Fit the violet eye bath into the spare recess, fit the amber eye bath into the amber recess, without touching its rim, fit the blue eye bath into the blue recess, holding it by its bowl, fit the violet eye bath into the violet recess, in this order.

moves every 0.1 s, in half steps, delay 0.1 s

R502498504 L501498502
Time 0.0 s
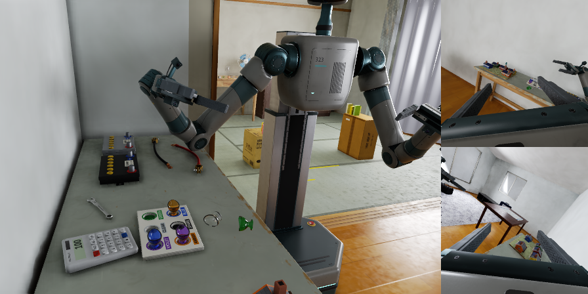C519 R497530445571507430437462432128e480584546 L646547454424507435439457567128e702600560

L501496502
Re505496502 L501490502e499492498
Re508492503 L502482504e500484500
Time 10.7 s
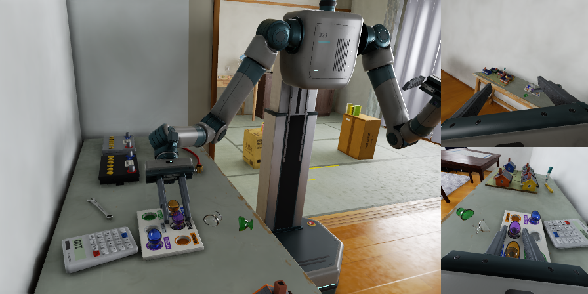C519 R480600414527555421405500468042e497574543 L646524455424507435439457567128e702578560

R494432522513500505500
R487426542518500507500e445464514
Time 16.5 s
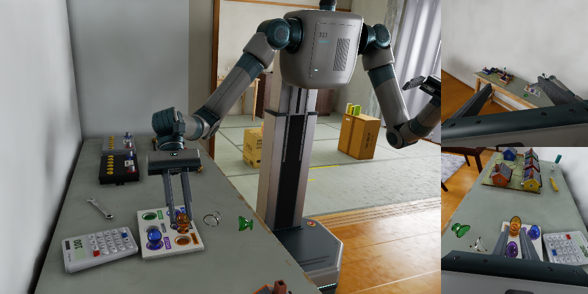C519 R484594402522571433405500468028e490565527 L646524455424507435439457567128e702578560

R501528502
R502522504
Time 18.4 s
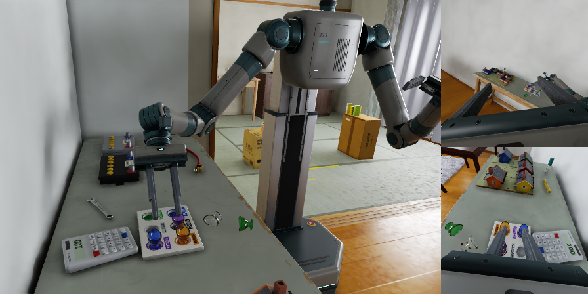C519 R474589400523570432405500468042e486561525 L646524455424507435439457567128e702578560

R466504492
hold
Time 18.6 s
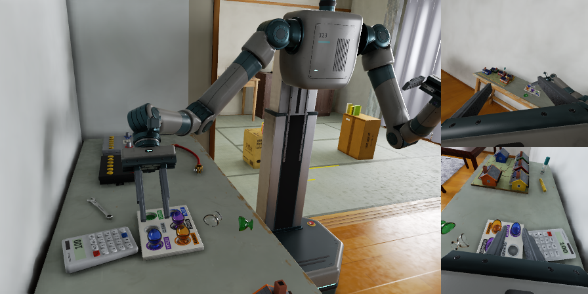C519 R468591398523569432405501468042e484559522 L646524454424507435439457567128e702578560

hold
hold
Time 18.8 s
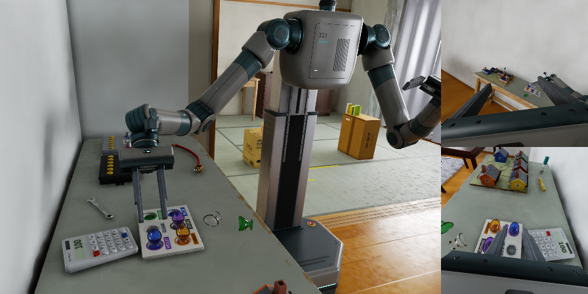C519 R468591398523569432405500468042e484559522 L646524454424507435439457567128e702578560

hold
R504520498
R504538494
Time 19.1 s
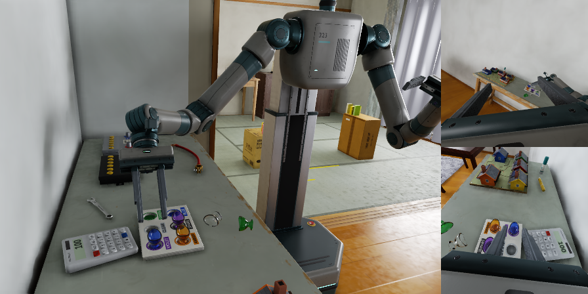C519 R468591398523569432405500469042e484559522 L646524454424507435439457567128e702578560

R505552491
R505548491
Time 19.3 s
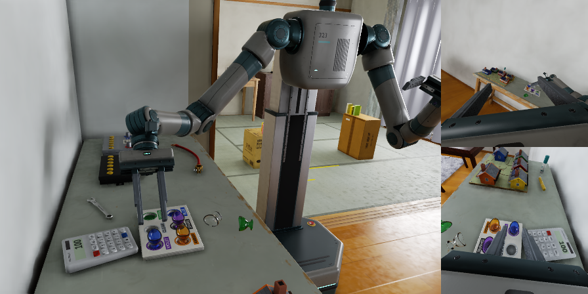C519 R468594398523569432405500468042e485559521 L646524455424507435439457567128e702578560

R505538496
R503524501
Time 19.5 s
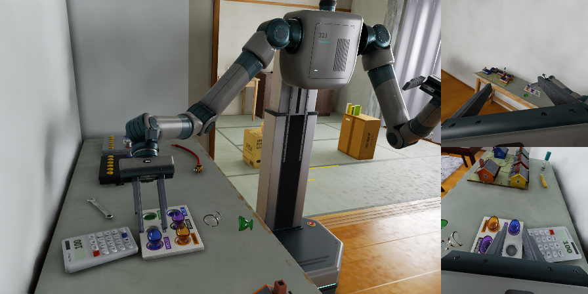C519 R468599397523569432405500468042e487560521 L646524454424507435439457567128e702578560

R501510502
hold
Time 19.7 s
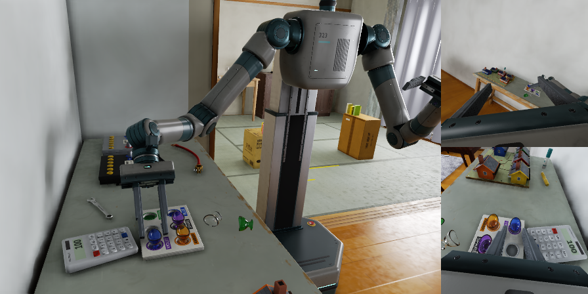C519 R469600397523569432405500468042e487561521 L646524454424507435439457567128e702578560

hold
hold
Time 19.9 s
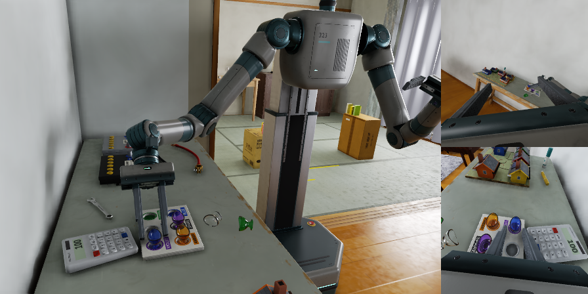C519 R468601397523569432405500468042e487561521 L646524454424507435439457567128e702578560

R501496502500500500497
R501496502498500501496
hold
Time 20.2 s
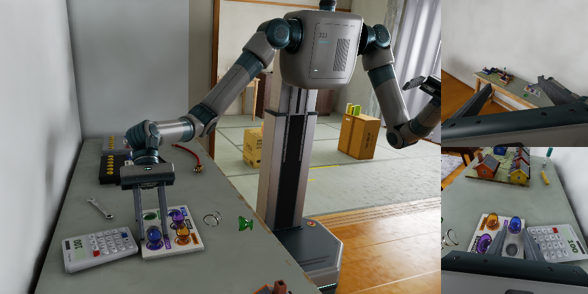C519 R468601397523569432405500469040e487561521 L646524454424507435439457567128e702578560

R501496502500500500497
R501496502500500500500
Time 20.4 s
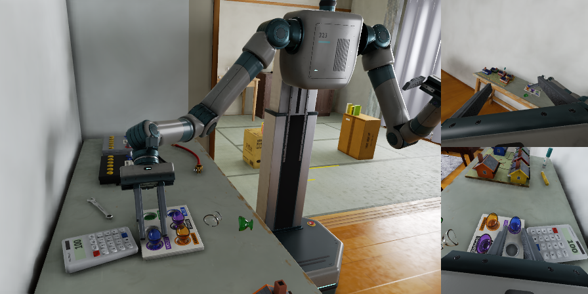C519 R468601397523569431405500469038e487561521 L646524454424507435439457567128e702578560

R501496502500500500497
hold
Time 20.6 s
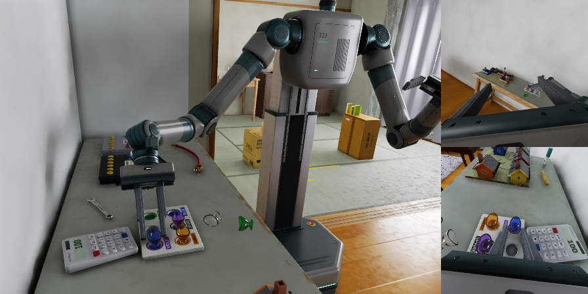C519 R468601397523569431405500469032e487561521 L646524454424507435439457567128e702578560

R503498503500500500497
hold
